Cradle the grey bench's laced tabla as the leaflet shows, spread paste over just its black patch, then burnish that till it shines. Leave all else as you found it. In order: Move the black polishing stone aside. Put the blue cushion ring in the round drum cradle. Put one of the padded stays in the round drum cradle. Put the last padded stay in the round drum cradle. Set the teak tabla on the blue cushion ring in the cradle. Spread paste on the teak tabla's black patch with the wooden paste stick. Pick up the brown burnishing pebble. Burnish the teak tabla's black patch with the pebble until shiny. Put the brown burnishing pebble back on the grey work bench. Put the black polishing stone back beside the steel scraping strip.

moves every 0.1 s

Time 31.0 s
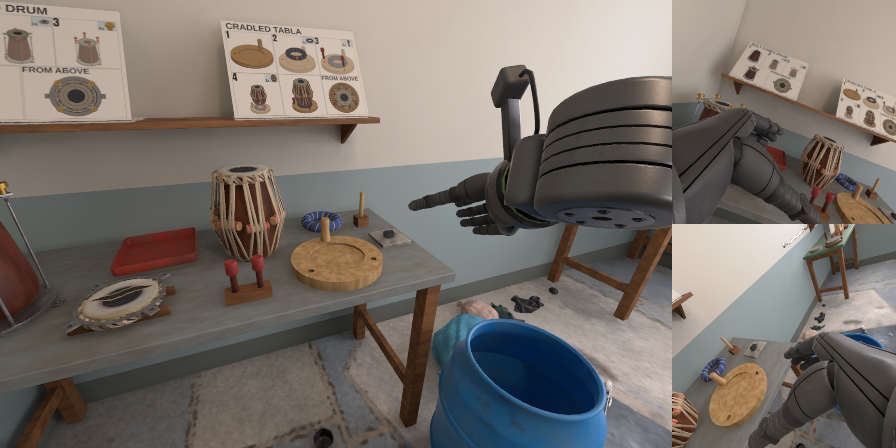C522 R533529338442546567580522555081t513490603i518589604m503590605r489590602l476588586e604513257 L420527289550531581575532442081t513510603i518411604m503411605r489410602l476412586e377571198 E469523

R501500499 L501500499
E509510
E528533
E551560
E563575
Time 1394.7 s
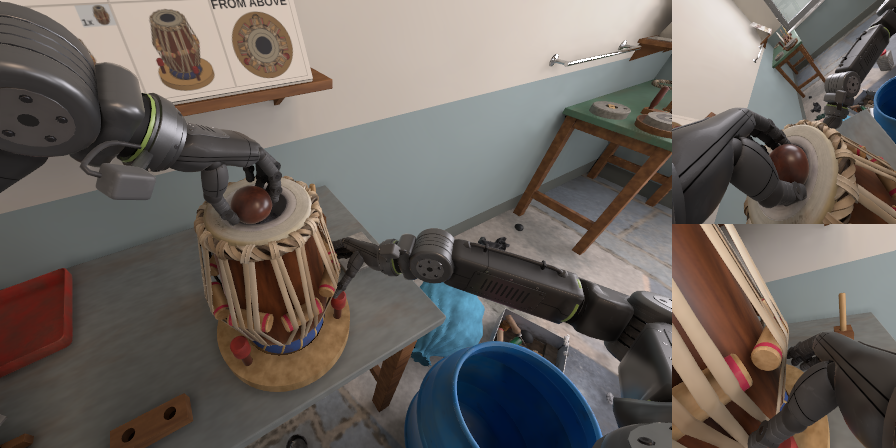C542 R494609336424557469462499592081t513489603i518589604m503590605r490590602l476588585e603586293 L474553319510599511430514430042t511489604i518436605m504433606r489438602l477439592e390546273 E486543

hold
L499502499
L505502505
L515502515499500500500
L513502512t504466490m500512497r501504499
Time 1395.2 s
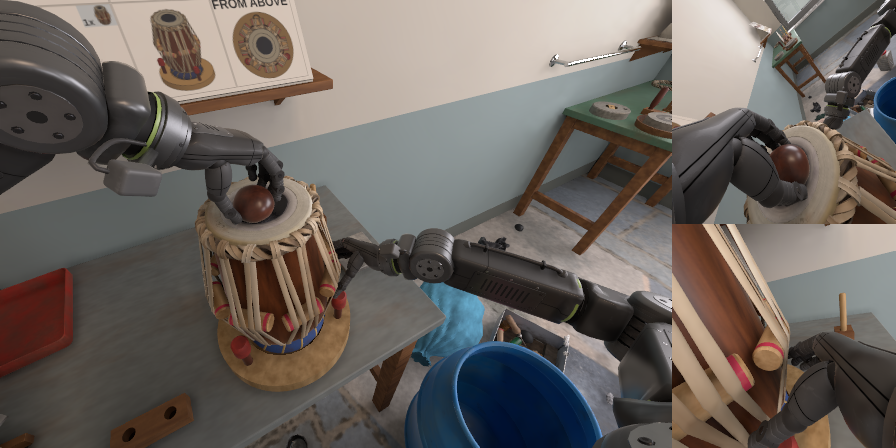C542 R494609336424557469462499593081t513489603i518590604m503590605r490590602l476588585e603586293 L476553321510599510430514430042t511489605i518436605m504433606r489439601l477439592e392546275 E486543

L497502496
L481502480
L475502475
L486502486
L507502507
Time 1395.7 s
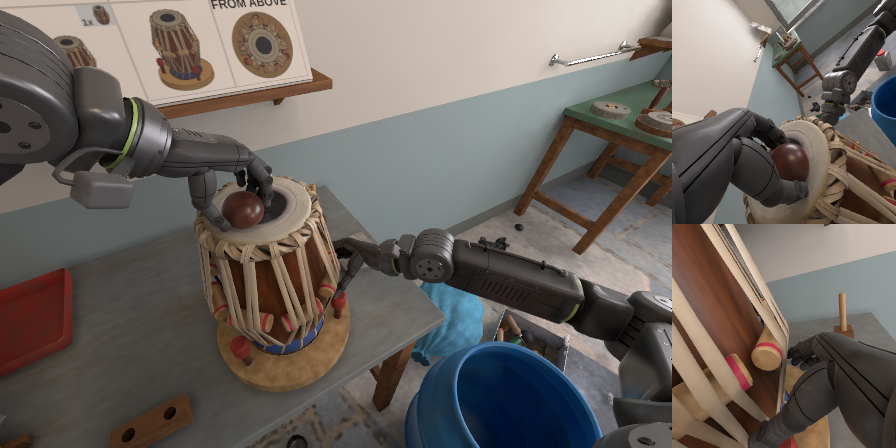C542 R494609336424557469462499592081t513489603i518590604m503590605r490590602l476588585e603586293 L471553316510599510430514430042t513488604i518435605m503433605r489438601l477439592e388547271 E486543

L519502519
L518502518
L503502502
L485502484
L480502479
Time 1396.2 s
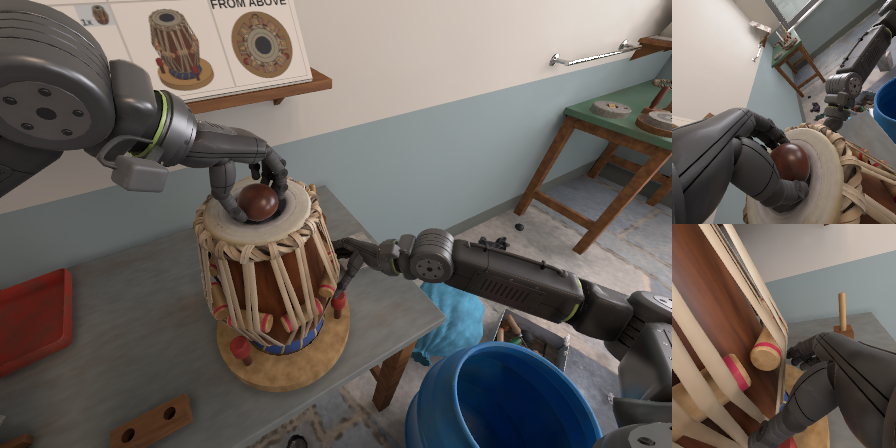C542 R494609336424557469462499592081t513489603i518589604m503590605r490590602l476588585e602586292 L474553319510599509430514430042t514488604i518435605m503433605r489438601l477439592e391546274 E486543

L488502488
L505502505t501467491i499519496m501513497
L522502521
L521503520
L505503504
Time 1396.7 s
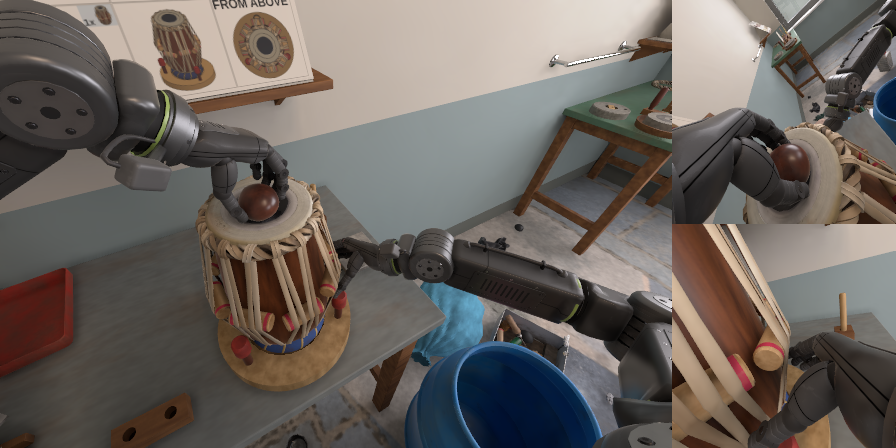C542 R494609336424557469462499593081t513489603i518590604m503590605r490590602l476588585e603586293 L476553321510599509430514430042t514489604i518436605m504433605r490439601l477439592e394546276 E486543

L486502485
L473502473
L479502480
L500502501
L519502518
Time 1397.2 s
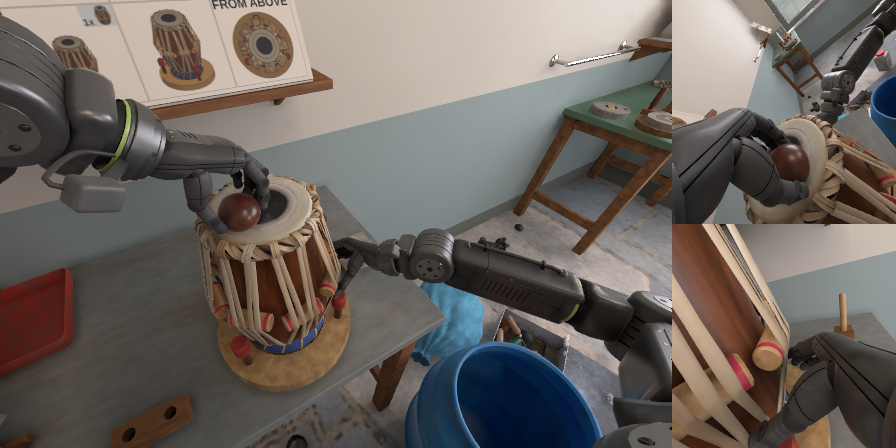C542 R494609336424557469462499592081t513489603i518590604m503590605r490590602l476588585e603586293 L471553316510599510430514430042t513489605i518436605m504434605r490439601l477439592e389547271 E486543

L525502524
L513503512
L492502491
L480502480
L481502481
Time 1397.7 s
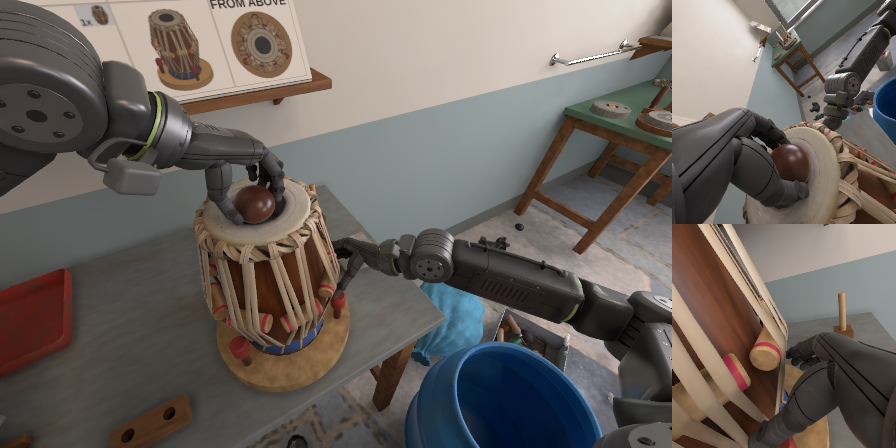C542 R494609336424557469462499592081t513489603i518589604m503590605r490590602l476588585e602586292 L474553318510599510430514430042t513489605i518436605m504433605r490439601l477439592e390547273 E486543

L496502496
L515502514
L520502519
L512502511
L494502493
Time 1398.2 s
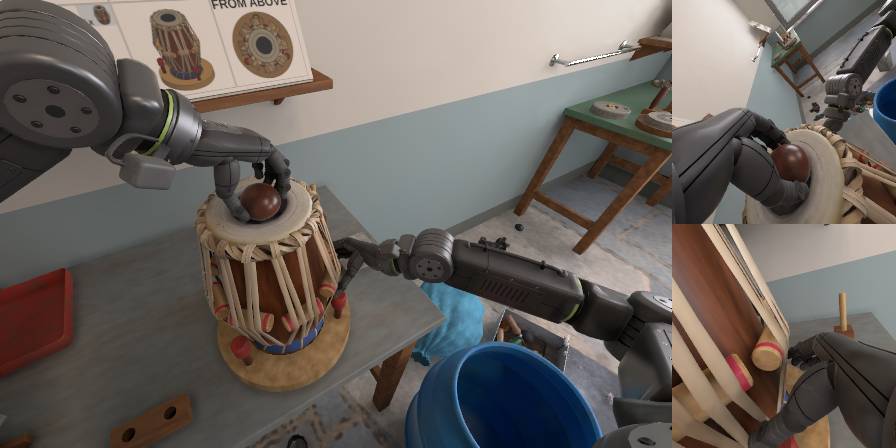C542 R494609336424557469462499593081t513489603i518589604m503590605r490590602l476588585e603586293 L476553321510599509430513430042t513489605i518436605m504434605r490439601l477439592e393547276 E486543

L477502478
L478502479
L494502494
L514502513
L527502526t500466490i499517496m500512497
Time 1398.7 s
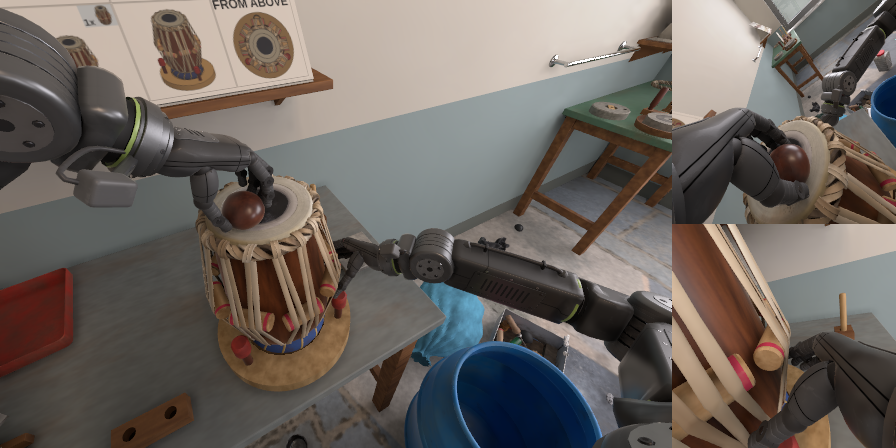C542 R494609336424557469462499592081t513489603i518590604m503590605r490590602l476588585e603586293 L472553317510599510430514430042t513489605i518436605m504434605r490439601l477439592e390548273 E486543

L520502519
L499502498
L481502480
L475502475
L486502486
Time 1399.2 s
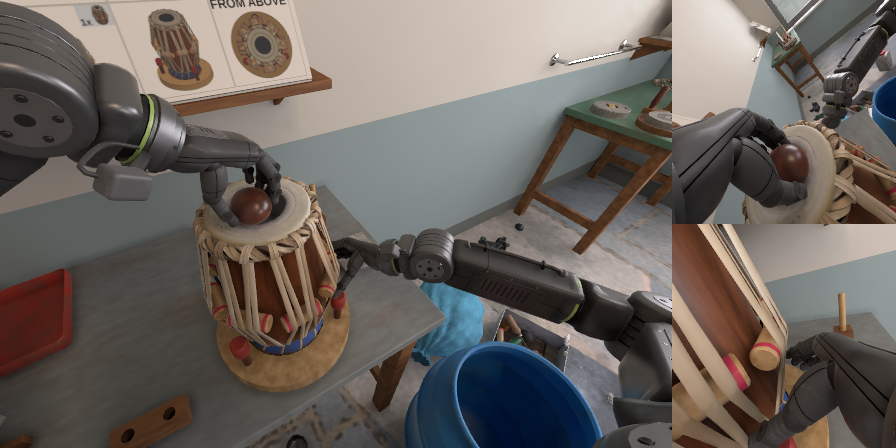C542 R494609336424557469462499592081t513489603i518589604m503590605r490590602l476588585e603586292 L473553317510599510430514430042t512489604i518436605m504433605r490438601l477439592e390548273 E486543

L507502507
L520502519
L519502518t503466490
L504502503
L484502484
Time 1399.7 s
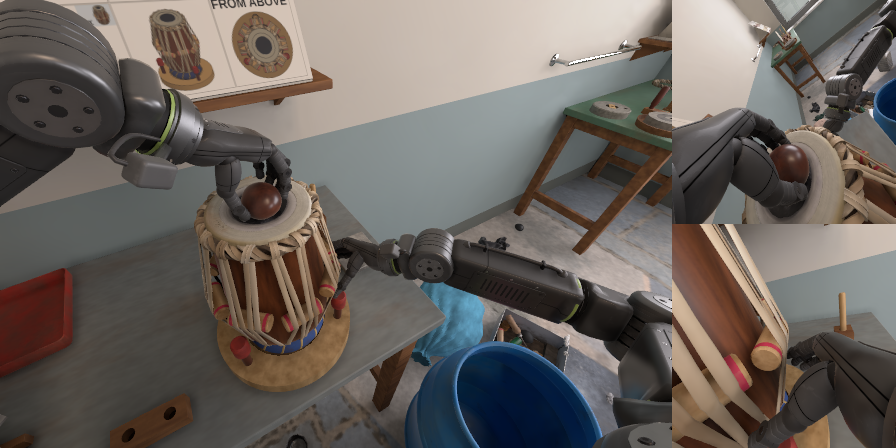C542 R494609336424557469462499592081t513489603i518589604m503590605r490590602l476588585e603586292 L476553321510599509430513430042t512489604i518436605m504433605r490438601l477439592e393548276 E486543

L479502479
L487502487
L505502505
L522502522
L521502521
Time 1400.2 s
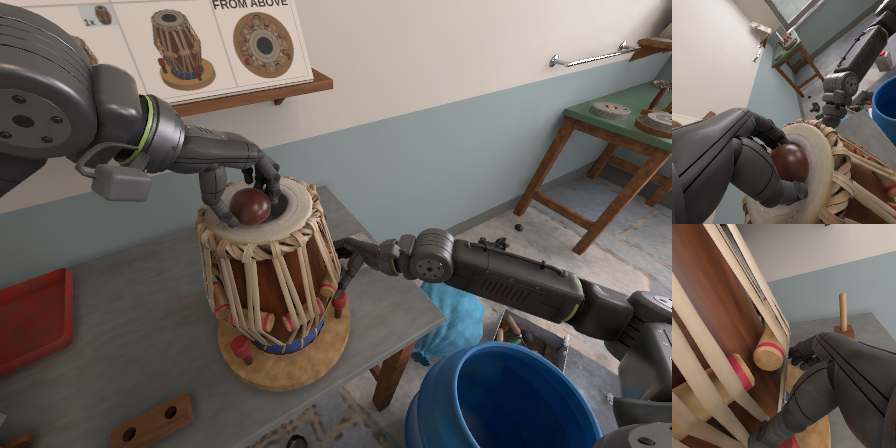C542 R494609336424557469462499593081t513489603i518590604m503590605r490590602l476588585e603586293 L474553318510599510430514430042t512489604i518436605m504433605r490438601l477439592e392548275 E486543

L505502504
L486502484
L473502472
L479502479
L500502501
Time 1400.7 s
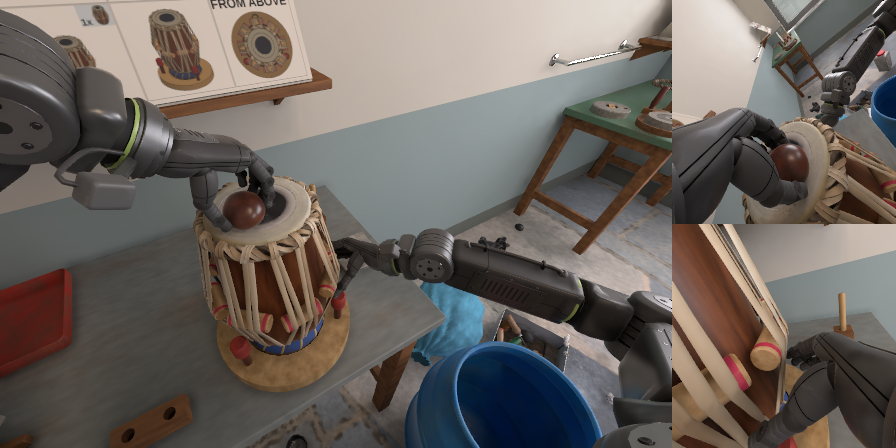C542 R494609336424557469462499592081t513489603i518589604m503590605r490590602l476588585e603586293 L471553316510599510430514430042t512489604i518436605m504433605r490438601l477439592e389549272 E486543

L519502518
L525502524
L513502512
L492502491t503467491r500504500
L480502480
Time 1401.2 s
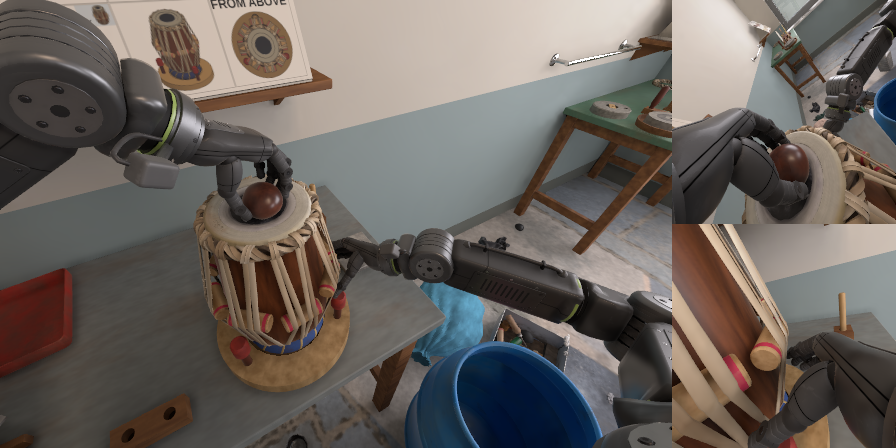C542 R494609336424557469462499592081t513489603i518589604m503590605r490590602l476588585e602586292 L476553320510599509430514430042t513489604i518436605m504433605r489438602l477439592e393548276 E486543

L481502481
L496502496
L515502514
L520502519
L512502511
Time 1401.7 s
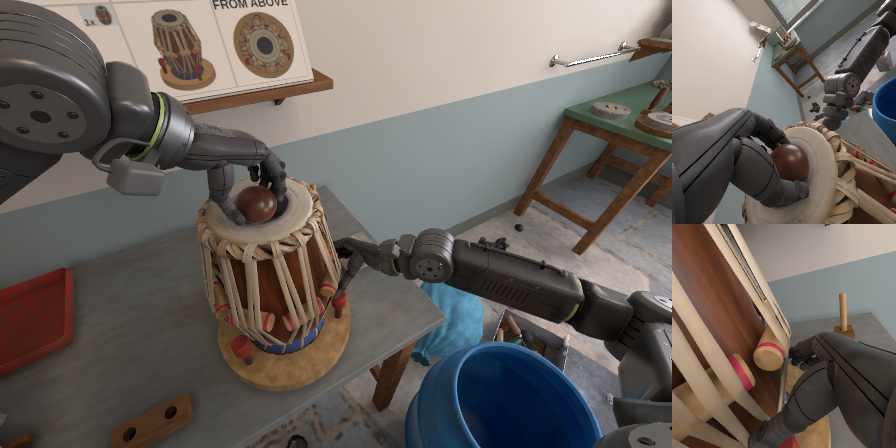C542 R494609336424557469462499593081t513489603i518590604m503590605r490590602l476588585e603586293 L476553320510599509430514430042t514489604i518436605m504433605r489439602l477439592e394549277 E486543

L501502500
hold
hold
hold
Lt501467491r501505499
L498502498
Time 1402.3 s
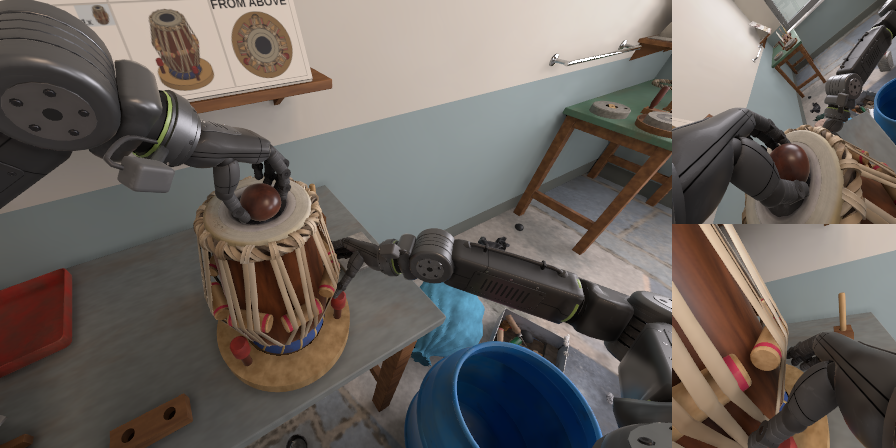C542 R494609336424557469462499592081t513489603i518589604m503590605r490590602l476588585e603586292 L476553320510599510430514430042t514489604i518436605m504433605r489439602l477439592e393549277 E486543

L492502491
L480502479
L481502479
L494502492
L513502511
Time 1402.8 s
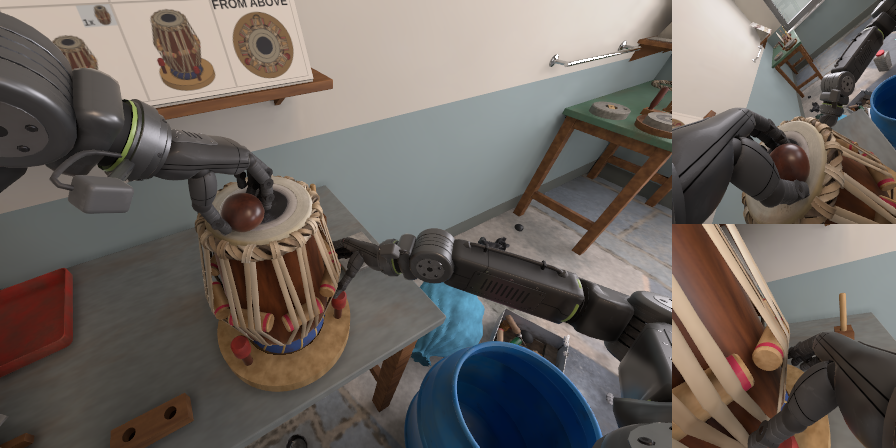C542 R494609336424557469462499592081t513489603i518589604m503590605r490590602l476588585e603586293 L472553316510599510430514430042t514489604i518436605m504433605r489439602l477439592e390549273 E486543

L527502526
L522503521t500466490r501504499
L500502499
L480502480
L473502473
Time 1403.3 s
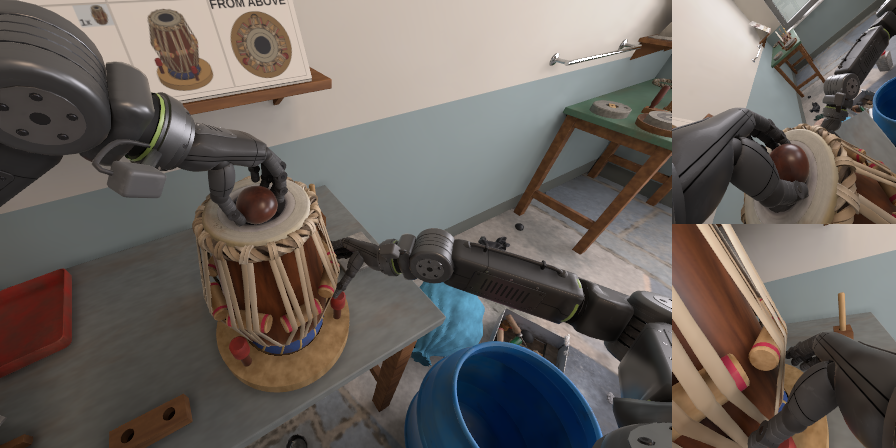C542 R494609336424557469462499592081t513489603i518589604m503590605r490590602l476588585e602586292 L474553318510599510430514430042t513489604i518436605m504433605r489438602l477439592e392549276 E486543

L484502484
L506502506
L519502519
L520502519
L506502505
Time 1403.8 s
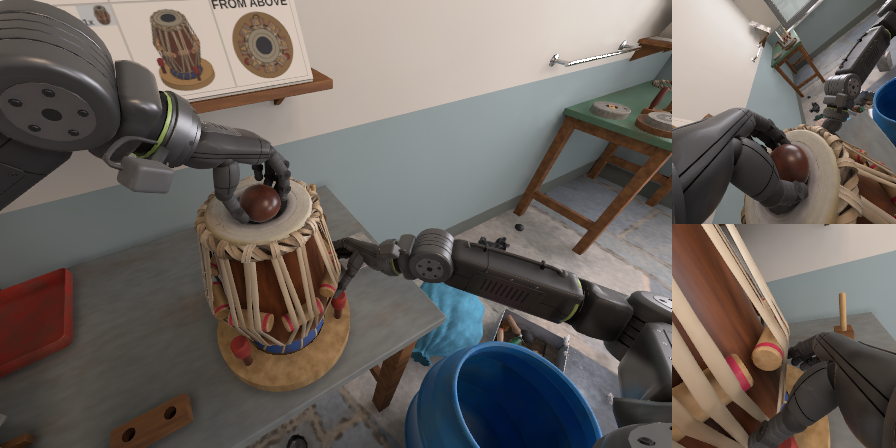C542 R494609336424557469462499593081t513489603i518589604m503590605r490590602l476588585e603586293 L477553320510599509430513430042t513489604i518436605m504433605r489438602l477439592e394549277 E486543

L487502486
L480502479
L486502486
L503502503
L520502520
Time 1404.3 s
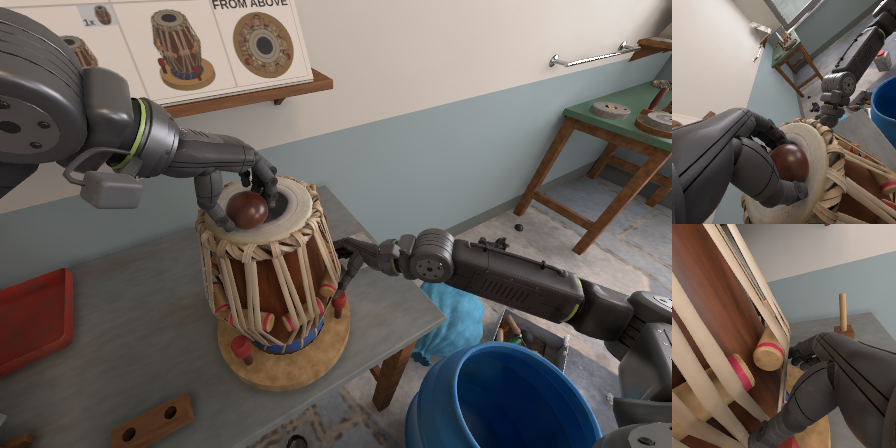C542 R494609336424557469462499593081t513489603i518590604m503590605r490590602l476588585e603586293 L474553317510599510430514430042t513489604i518436605m504433605r489438602l477439592e391550274 E486543

L521502520
L507502505
L487502486
L472502473
L478502478
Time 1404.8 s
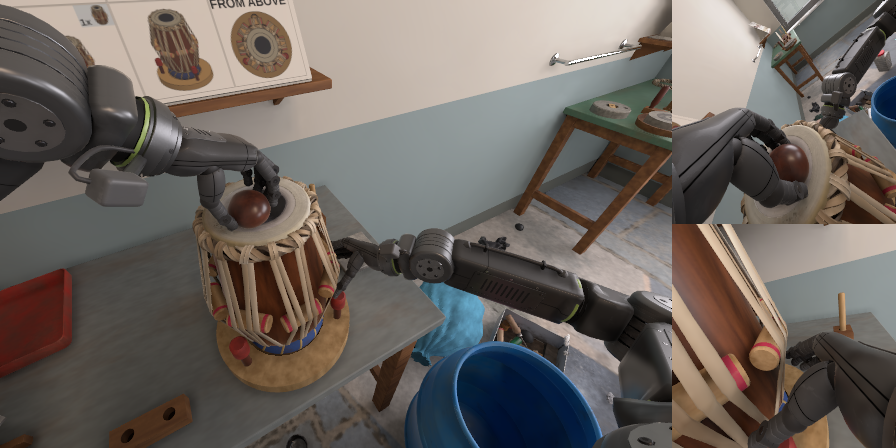C542 R494609336424557469462499592081t513489603i518589604m503590605r490590602l476588585e603586292 L472553316510599510430514430042t512489604i518436605m504433605r489438602l477439592e391550274 E486543

L499502499
L519502518
L527502526
L515503514
L493503492
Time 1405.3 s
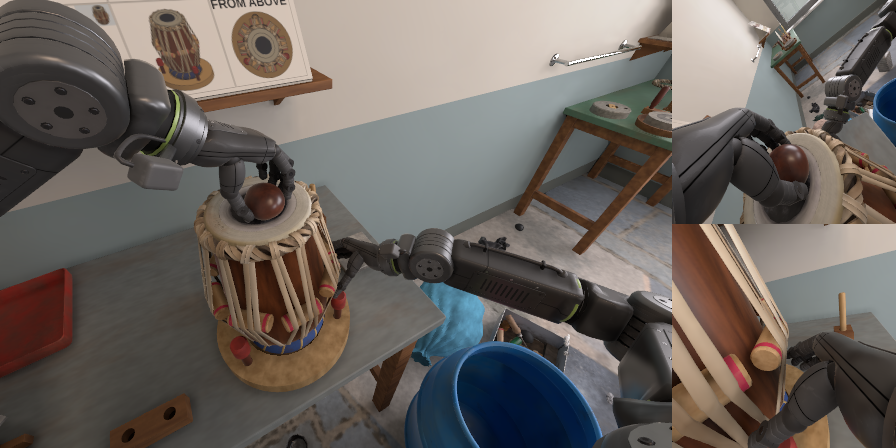C542 R494609336424557469462499592081t513489603i518589604m503590605r490590602l476588585e602586292 L477553321510599509430513430042t512489604i518436605m504433605r489438602l477439592e395550278 E486543

L480502480
L479502480
L493502494
L513502513
L520503519
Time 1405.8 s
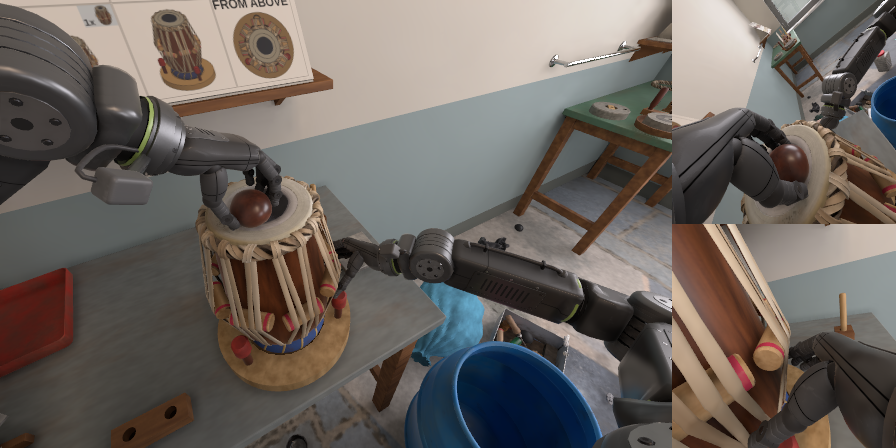C542 R494609336424557469462499593081t513489603i518590604m503590605r490590602l476588585e603586293 L475553319510599510430514430042t512489604i518436605m504433605r489438602l477439592e392550275 E486543

L513502512
L496502495t503466491
L479502479
L479502479
L493502493
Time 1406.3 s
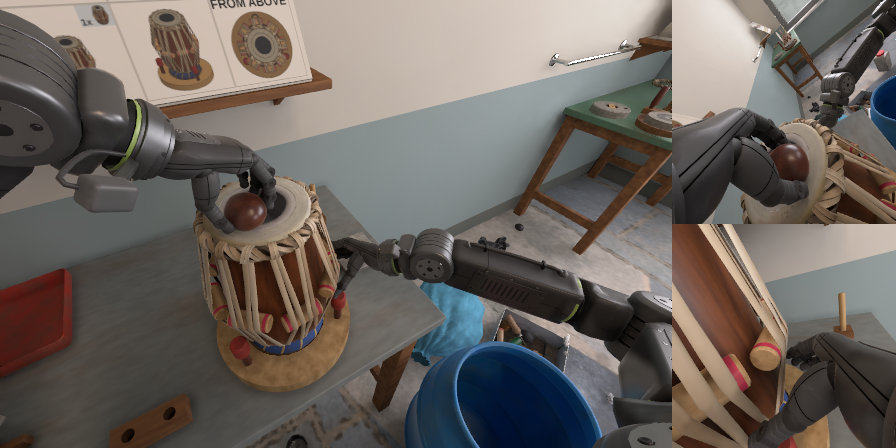C542 R494609336424557469462499592081t513489603i518589604m503590605r490590602l476588585e603586293 L472553315510599510430514430042t513489605i518436605m504433605r489438602l477439592e390551274 E486543

L512502512
L527502526
L521502520
L500502499
L481502481
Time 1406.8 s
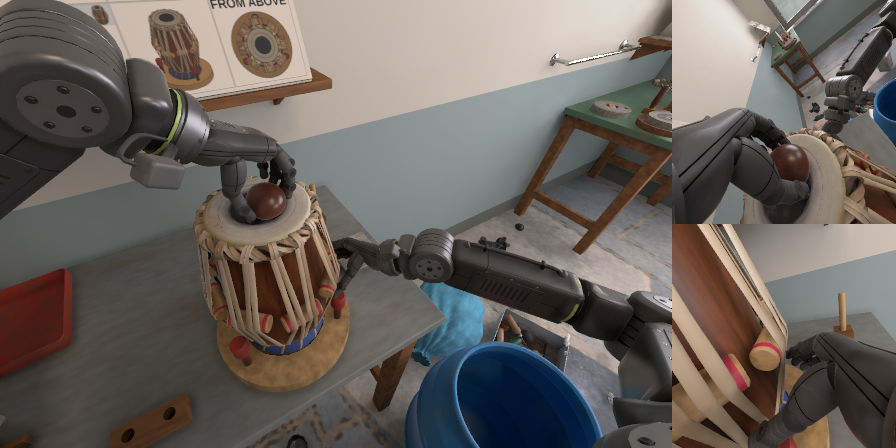C542 R494609336424557469462499592081t513489603i518589604m503590605r490590602l476588585e602586292 L477553320510599509430513430042t514489605i518436605m504433605r489439602l477439592e395550278 E486543

L474502473
L485502484
L506502506
L519502519t500467490i498518496
L520502519
